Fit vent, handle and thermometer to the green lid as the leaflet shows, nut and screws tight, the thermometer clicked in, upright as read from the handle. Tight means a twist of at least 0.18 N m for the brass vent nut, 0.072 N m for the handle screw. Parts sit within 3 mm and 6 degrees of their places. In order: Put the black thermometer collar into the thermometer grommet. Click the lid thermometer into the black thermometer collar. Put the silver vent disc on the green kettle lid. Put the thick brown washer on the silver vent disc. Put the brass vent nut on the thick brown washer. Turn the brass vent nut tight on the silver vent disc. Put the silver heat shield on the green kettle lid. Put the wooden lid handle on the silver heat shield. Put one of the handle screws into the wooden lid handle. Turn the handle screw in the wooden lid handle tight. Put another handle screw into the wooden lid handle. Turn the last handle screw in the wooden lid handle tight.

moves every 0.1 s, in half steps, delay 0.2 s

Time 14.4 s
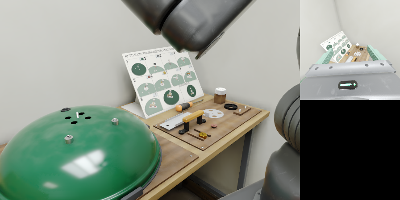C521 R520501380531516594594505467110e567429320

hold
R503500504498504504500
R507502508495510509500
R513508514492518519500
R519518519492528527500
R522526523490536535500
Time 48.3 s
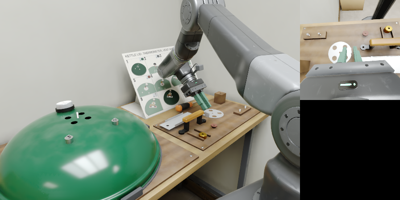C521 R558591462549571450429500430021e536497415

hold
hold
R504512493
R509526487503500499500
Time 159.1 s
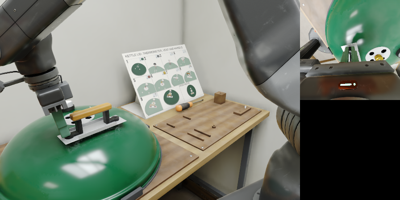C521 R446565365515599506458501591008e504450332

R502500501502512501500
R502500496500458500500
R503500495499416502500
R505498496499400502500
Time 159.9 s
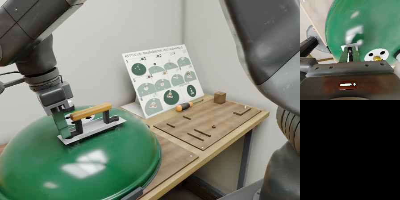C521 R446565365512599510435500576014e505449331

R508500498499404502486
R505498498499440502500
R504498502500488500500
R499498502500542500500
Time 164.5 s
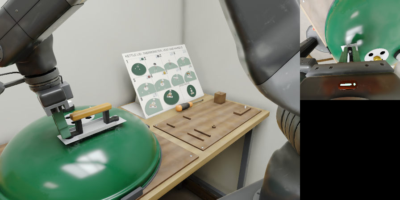C521 R446565365512599510435500576014e505449331

R508498498500404500486
R505498498500440500500
R503500499500488500500
R499500502500542500500
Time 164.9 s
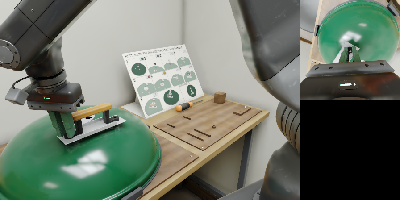C521 R448565365501599516401500510014e510445329

R496498503500584500500
R496498503500600500500
R495498504500602500500
R497498505502604501500
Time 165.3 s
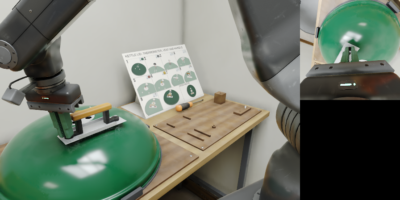C521 R447565365506599515406500533007e508446329

R497498505502604501500
R499498506502604501500
R501498507502596501510
R503498504502558501507
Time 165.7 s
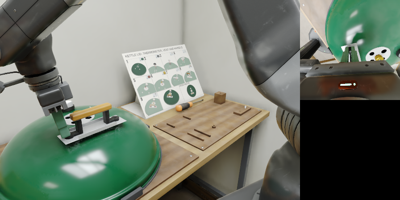C521 R446565365515599506457501590007e504450332

R502498501502512501500
R502498496500458500500
R503498495500416500500
R506498494500400500500
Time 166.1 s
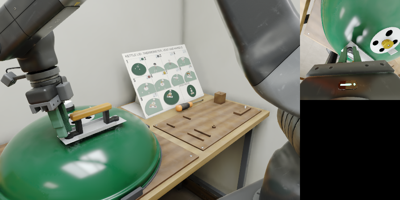C521 R446565366516599500500500600017e503451334

R506498494500398500500
R506500497499398502500
R506500497499398502500
R508498498500398500500
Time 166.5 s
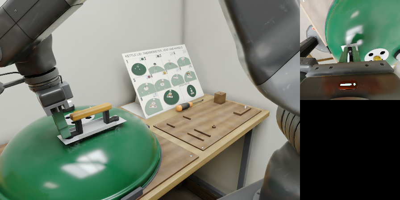C521 R446565365512599510435500576014e505449331

R508498498500404500486
R505498498500440500500
R503498499500486500500
R500498500500542500500
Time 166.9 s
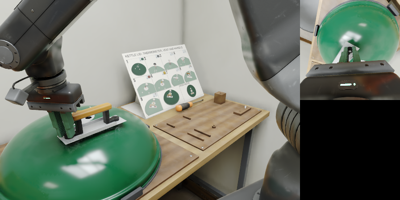C521 R448565365501599516401500510014e510445329

R497500501500584500500
R496500503500600500500
R495500504500604500500
R497500505502604501500
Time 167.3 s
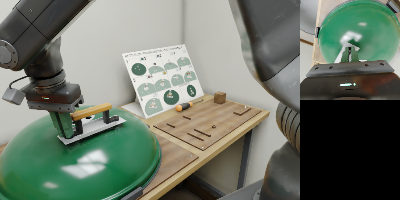C521 R447565365505599515406500533008e508446329

R497500505502602501500
R499500506502602501500
R499500506502596501510
R501500503502558501507
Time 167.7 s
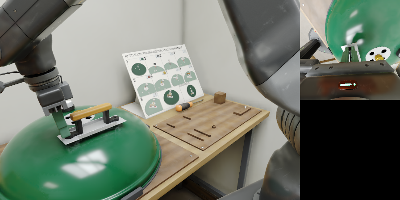C521 R446565365515599507457500590007e504450332

R502500501501512503500
R501500498499460502500
R503500495500416500500
R506498494500400500500
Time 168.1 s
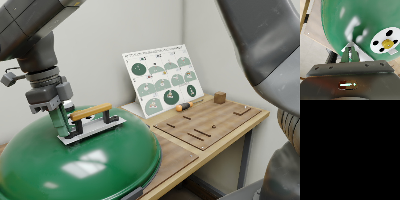C521 R446565366516599500500500600008e503451334

R506496494500398500500
R506498497499396502500
R506498497499396502500
R508498498500398500500
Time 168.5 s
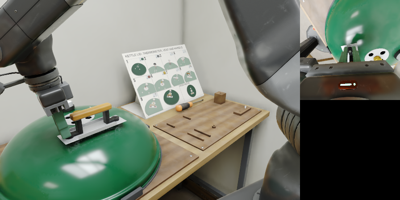C521 R446565365512599510436500577014e505449331

R508498498500406500486
R505498498500442500500
R501498498500486500500
R498498499500540500500
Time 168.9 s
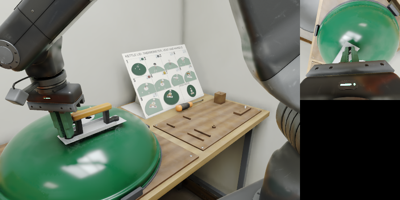C521 R448565365502599516401500510008e510445329

R496498500500584500500
R495498502500602500500
R496498503500604500500
R495498504501604503500
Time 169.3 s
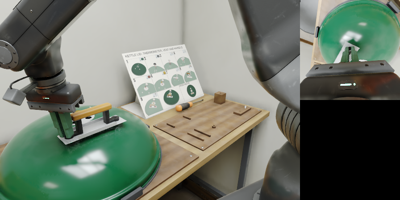C521 R447565365506599515405500533007e508447329

R497498505502606501500
R497498505502604501500
R499498506502596501510
R500498504502560501506
